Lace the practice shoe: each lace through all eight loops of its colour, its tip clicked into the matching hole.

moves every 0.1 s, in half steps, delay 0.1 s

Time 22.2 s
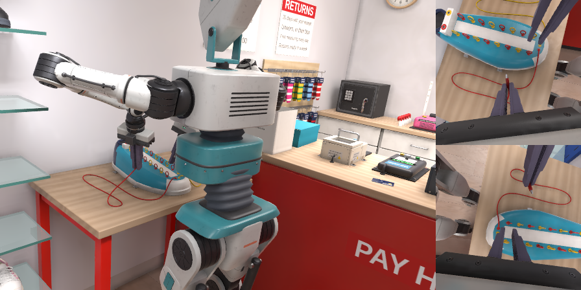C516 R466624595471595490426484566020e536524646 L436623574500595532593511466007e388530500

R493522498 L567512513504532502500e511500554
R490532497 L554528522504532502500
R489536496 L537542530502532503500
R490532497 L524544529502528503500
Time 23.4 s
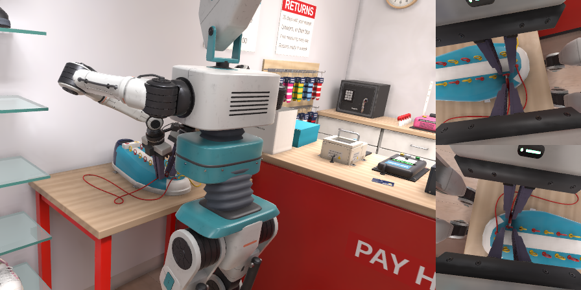C516 R463634594471595490427484566020e530531645 L455635586509594533573516434007e394537525

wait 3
R500498500 L501500502
L504500505
L508498507
L508498507
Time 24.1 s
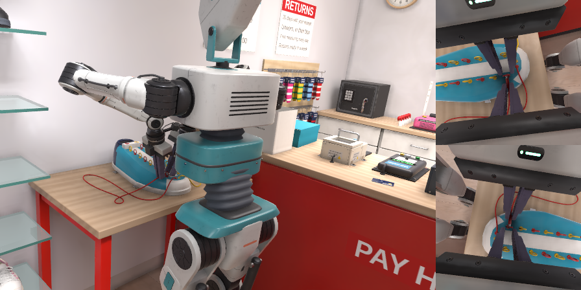C516 R463633594471595490426484566020e530531645 L455634586509594533573516434007e394537525

L506498508
L507500510
L509500508
L508498507
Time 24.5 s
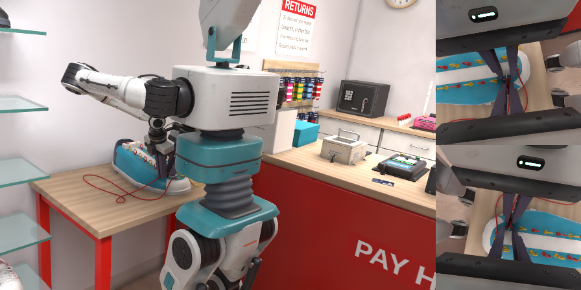C516 R463633594471595490427484566020e530531645 L457634588509594533573516434007e396537528

L506498505
hold
hold
R500500500500500500480
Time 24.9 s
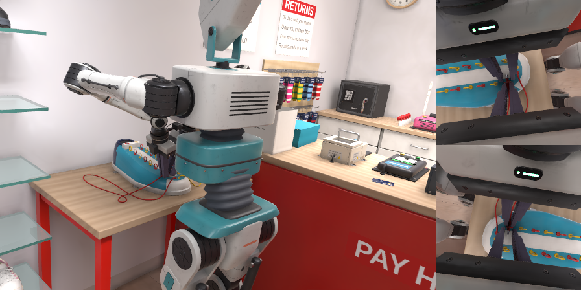C516 R463633594471595490426484566020e530531645 L458634589509594533573516434007e396537529

hold
hold
hold
hold
hold
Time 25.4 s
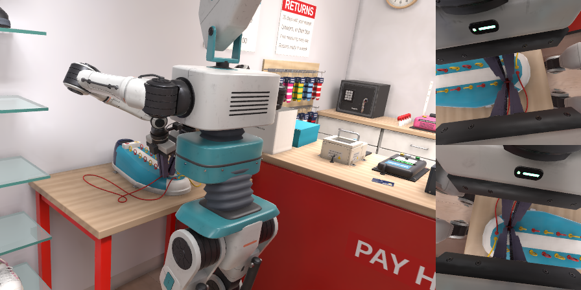C516 R463633594471595490426484566007e530531645 L458634589509594533573516434007e396537529

hold
hold
L500500500500500500513
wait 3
R502500503 L500498500
R509498508 L502488499
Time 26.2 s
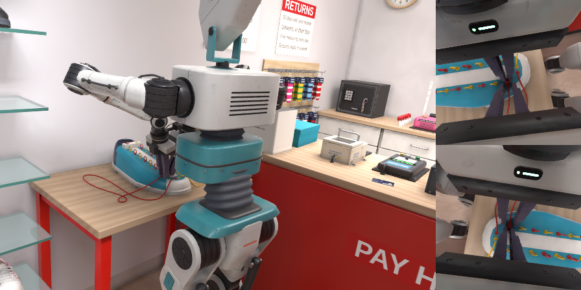C516 R463633594471595490427484566007e530531645 L458634589509594533573516434020e396537529

R515496514 L502478499498500501500
R520496520 L504472499497500502500
R520494520498500501500 L511470504497500502500e515470516
R516484515494498505500e553504511 L520478517497500502500
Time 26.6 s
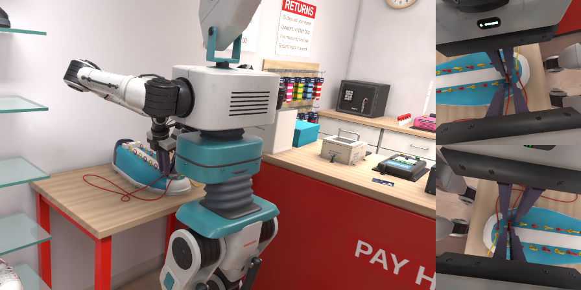C516 R466633597470595490427484566007e534530647 L459630589508594532573516434020e397534529

R513476510489498508500e566514511 L526488525497498502500
R513478508487498510500 L526498528497498502500
R509484506488498511500 L521506524497500502500
R504490505493498508500 L510504513
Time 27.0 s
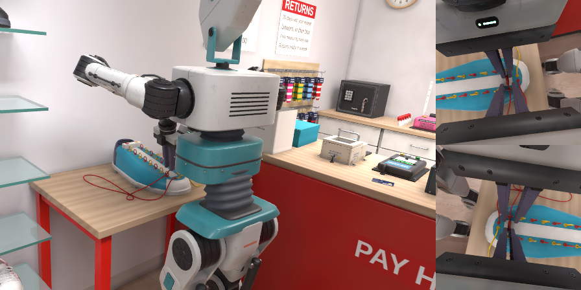C516 R469628600466592483427485566007e548531649 L464627594506595530573516434020e402531537

hold
hold
L500500500500500500480
hold
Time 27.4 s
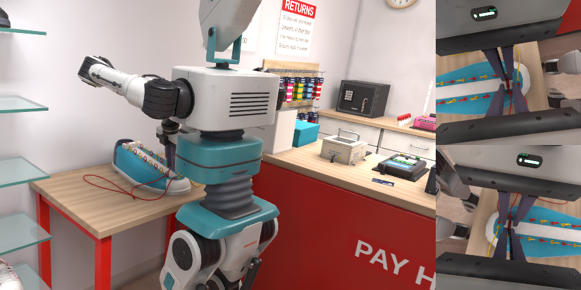C516 R470627601463591480426484566007e552532649 L465627595506595529573516434020e404531539

hold
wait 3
R500500500500500500513
hold
hold
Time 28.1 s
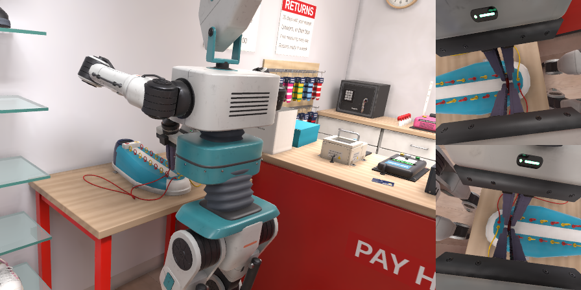C516 R470627601463591480426484566007e552532649 L465627595506596529573516434007e404531539

hold
hold
hold
R499500506 L496500501
R496498525 L480498510498500501500
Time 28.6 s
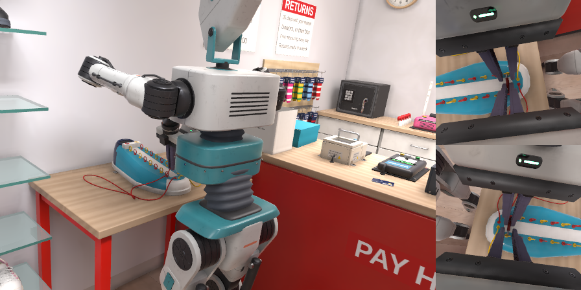C516 R470627601463591480426484566020e552532649 L465627595506596529573516434007e404531539

R493498548 L466498521497498502500
R490500550 L464504525498498504500
R488506541 L470512523496500505500
R490516523498500501500e501520502 L484518515495500504500
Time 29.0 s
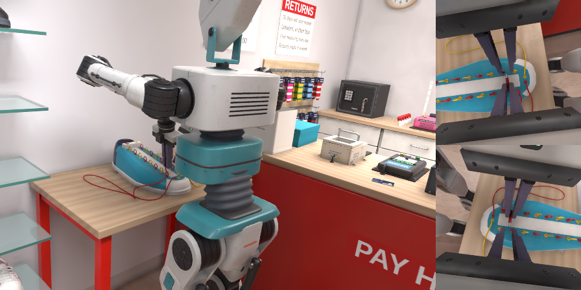C516 R468627609463591480426484566020e555531649 L459627599504596528573516434007e403531538

R494524509e501534502 L494518509495500504500
R497524502 L502514506496498505500
R497516500 L506506508498498504500
R497508500 L509502508497500502500
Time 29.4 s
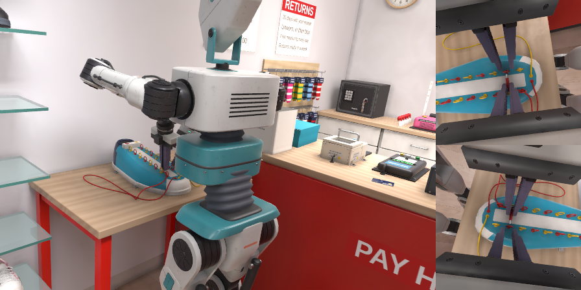C516 R467631612463590479426485566020e555536649 L457631602501597524573516434007e405533541

L509502508497500502500
R500502500
hold
hold
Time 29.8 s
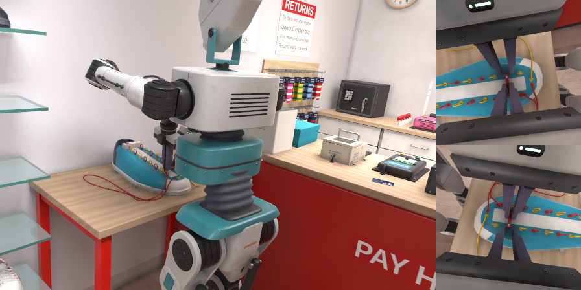C516 R466633612462590479426485566020e554537650 L459631603499597522573516434007e408533544

hold
hold
hold
L498500501
R500498500 L500500503
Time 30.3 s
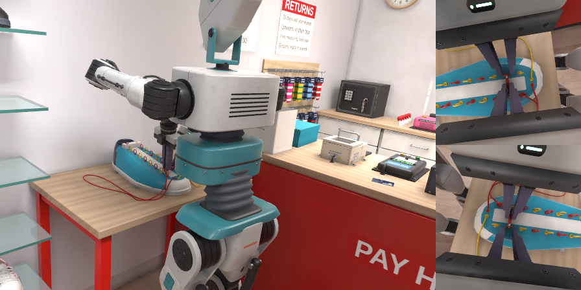C516 R466633612462590479426484566020e554537649 L459631603499597522573516434007e408533544

L502500506
L506502508
L508502507
L508500507
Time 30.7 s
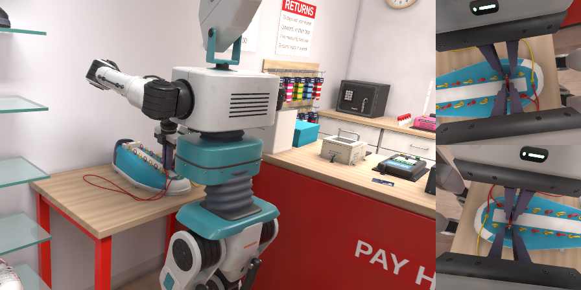C516 R466632612462590479426484566020e554537649 L459631604499597522573516434007e408534545

L507500510
L507502510e510496510
L509500508
L506500505
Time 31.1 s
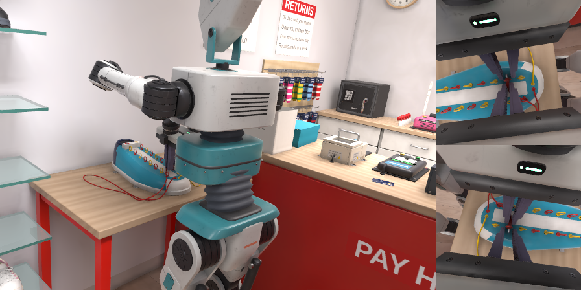C516 R466632612462590479426484566020e554537649 L461632606499597522573516434007e410534547

hold
hold
R500500500498500501480
hold
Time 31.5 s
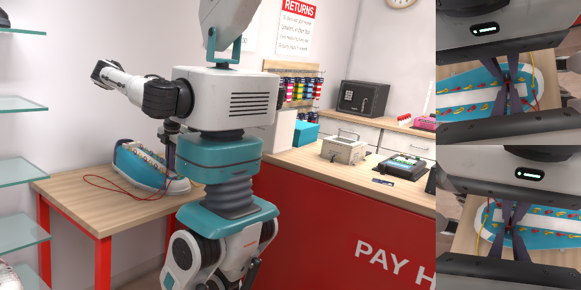C516 R466632612462590479426485566020e554536650 L462632607499597522573516434007e411534547

R500500500500500500500
hold
hold
hold
hold
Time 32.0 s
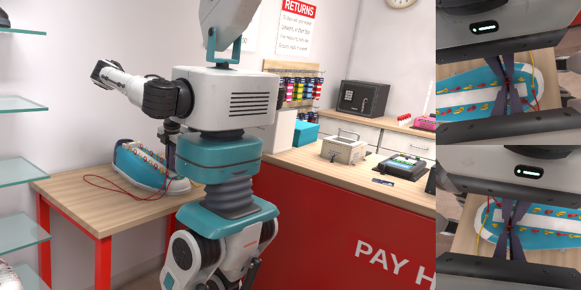C516 R466632612462590479427485566007e554537650 L462632607499597523573516434007e411534547

hold
L498500501498500501513
hold
R500500500
hold
R502500503 L502498499502500499500
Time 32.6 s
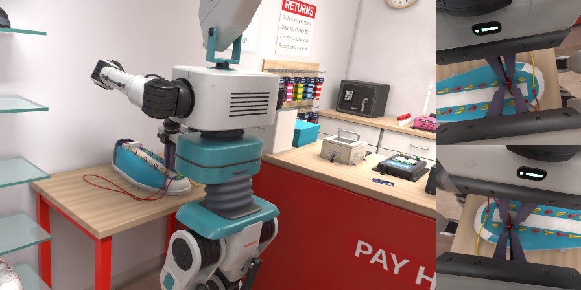C516 R466632612462590479426485566007e554537650 L462632607499598522573516434020e411534547

R508500511 L503488498503500498500
R515500516 L503476498505500496500
R520498520 L506470501505500496500
R521492522502500499500 L512472506504502495500
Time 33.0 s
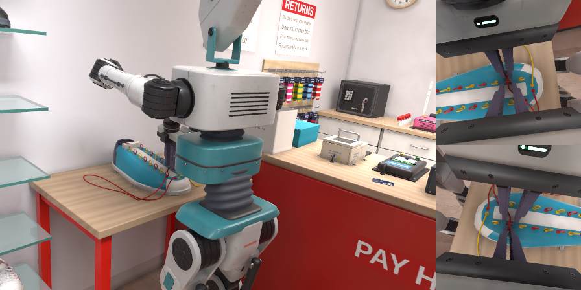C516 R468632614462590479426485566007e557537649 L462629606500597524573516434020e410532546

R522478519505500496500 L524484522504502495500
R518466514508502494500 L532496533505500496500
R514470512508502491500 L530504533505500496500
R510482507507502492500 L521506524505502496500
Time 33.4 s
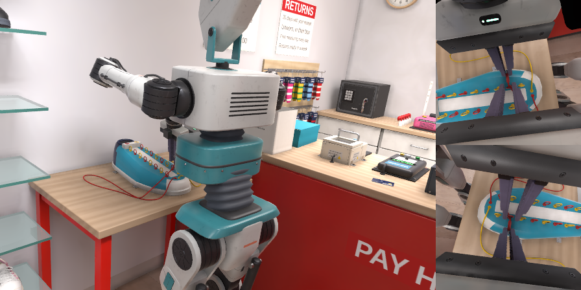C516 R473628618464592482427484566007e562534649 L467625611504596527573516434020e411532547

R504494502504500495500
L502500503502500499500
R500500500500500500500
L500500500500500500480
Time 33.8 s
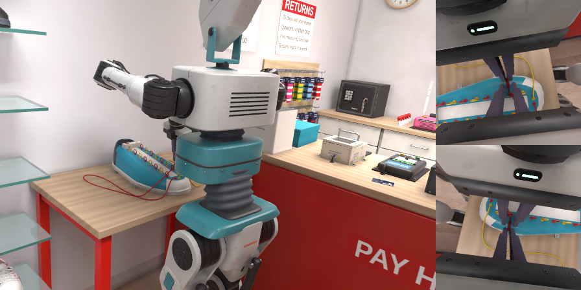C516 R474626619468593485426485566007e561532649 L469626614506595529573516434020e413534549

hold
hold
hold
hold
hold
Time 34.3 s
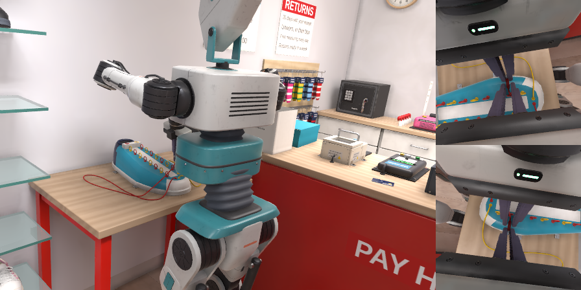C516 R474626619467593486426484566007e562532649 L469626614505595529573516434008e413534549

hold
hold
R500500500500500500513
hold
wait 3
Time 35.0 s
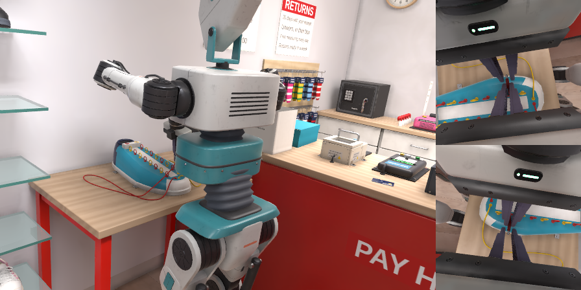C516 R474626619467593486426484566020e562532649 L469626614505595529573516434007e413534549

hold
L492500493
R496498498 L471498474e472488473
R483496490 L448496454e454482452
R458492477 L430494443e444480435
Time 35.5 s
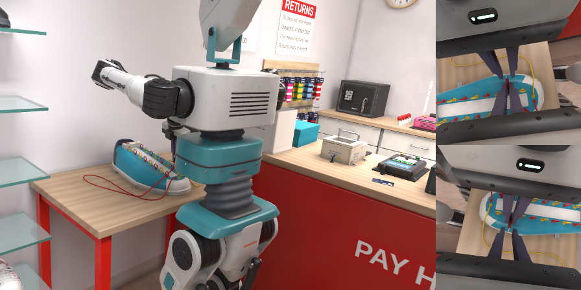C516 R474626619467593485426484566020e561532649 L467626612505595530573516434007e410533546

R435490466502500499500 L419496438e439486421
R421490461 L415498439e445488416
R423494460 L422506446500500500500e453496420
R439504468 L438518467e471504444
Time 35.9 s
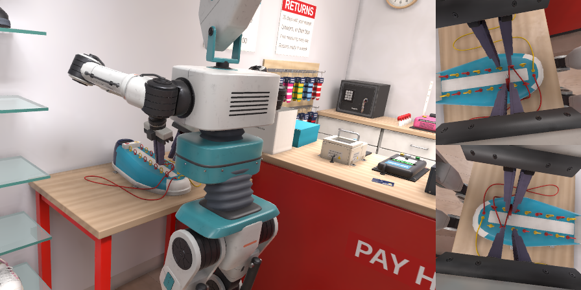C516 R461624612468594486426485566020e546530649 L450625598506595530573516434007e397530530

R456516481 L456526488e485512474
R476528491500502500500 L475526504e495516494
R486528495 L490520513
R495524496 L504512515
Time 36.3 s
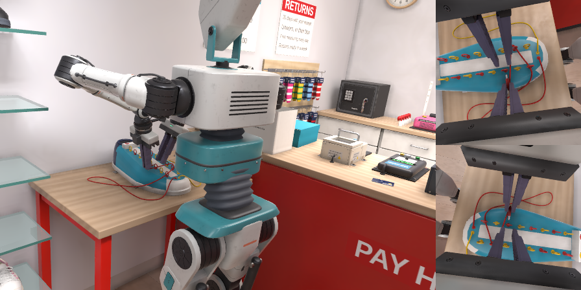C516 R450627607468594487427485566020e533532646 L439629594506595530573516434007e393532522

R496512501 L512504516
R498508501502500499500 L512502513
L510500510
R500502500
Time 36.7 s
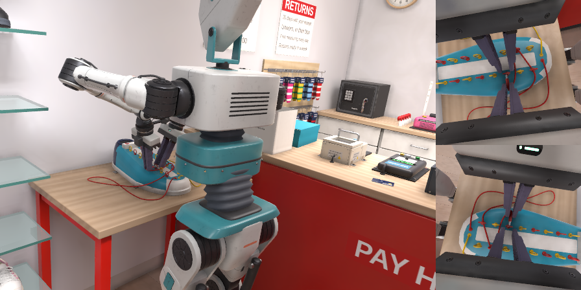C516 R449630607469594487427485566020e531534646 L441631598506595530573516434007e395533525

L501500502
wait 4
L501500502
L505500506
L509500508
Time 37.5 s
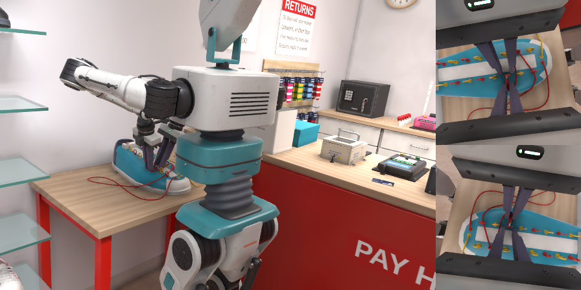C516 R449631607469594487427485566020e531534646 L441631598506595530573516434007e395534526

L509500508
R499498498 L509500508
L509500508
R500500500 L506500508
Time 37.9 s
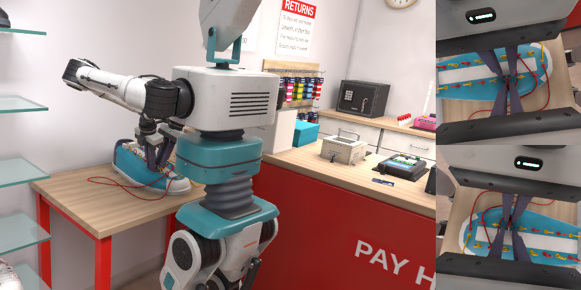C516 R449631607469594487427485566020e531534646 L443631600506595530573516434007e396534528

L506500508
hold
hold
R500500500500500500480
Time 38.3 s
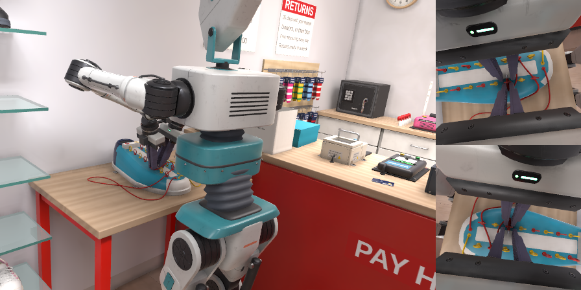C516 R449631607469594487427485566020e531534646 L445631602506595530573516434007e397534530

hold
hold
hold
hold
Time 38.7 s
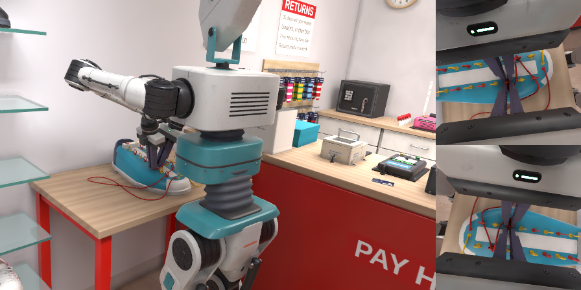C516 R449631607469594487427485566008e531534646 L445631602506595530573516434007e397534530

hold
L500500500499500498513
hold
hold
hold
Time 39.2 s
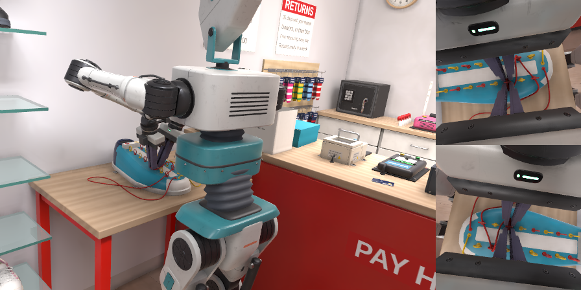C516 R449631607469594487427485566007e531534646 L445631602506595530573516434007e397534530

hold
hold
R501500502 L500498500
R509500508 L502488499
R516498515 L503478498
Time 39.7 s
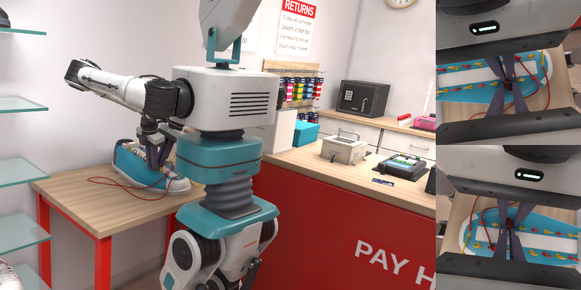C516 R450631607469594487427485566007e531534646 L445630601506595529573515434020e397534529

R520496520e528492507 L507470500
R521494522e526486505 L511470504
R518480514e526488505 L520478517
R513470508e522486503 L528490527
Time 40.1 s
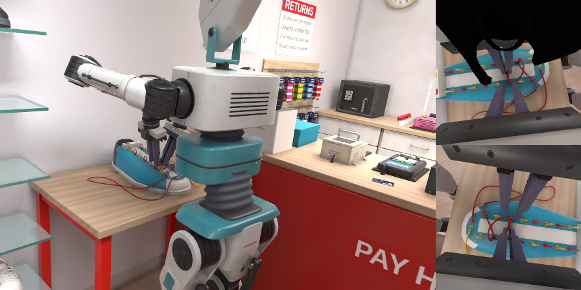C516 R454629611469594487427485566007e536533647 L446624602506595530573516434020e397531529

R512476509498500501500e521486502 L526500528
R510484507 L518506521
R505490504 L508504511501500502500
hold
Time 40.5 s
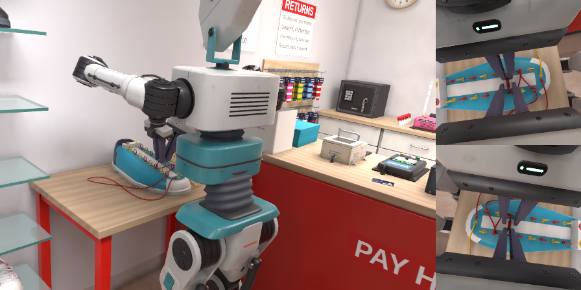C516 R456624613468594486427484566007e541530648 L451624608506595529573516434020e401531535

L500500500
L500500500500500500480
hold
hold
hold
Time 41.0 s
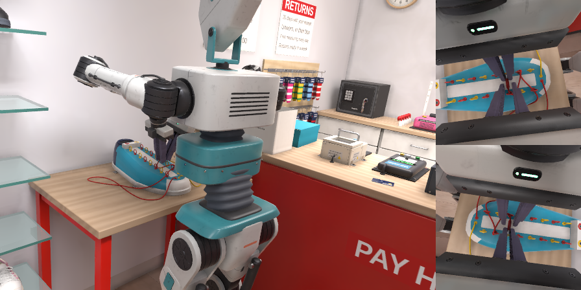C516 R456624613468594486427485566007e541530648 L452624608506595530573516434020e401531536

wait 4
R500500500500500500513
hold
hold
hold
